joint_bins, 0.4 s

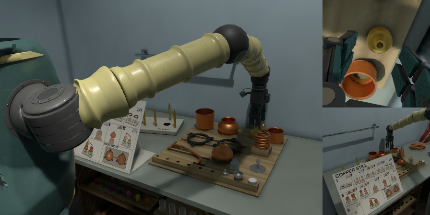R joints 106 25 33 53 -44 -65 -84, 981 -378 857, -1 0 -100, 100 6 -1, 64. Torso joints 620. Camera -267 -781 1397, 74 58 -34, 60 -80 -6

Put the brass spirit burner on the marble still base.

124 125 129 123 129 128 127 145 128
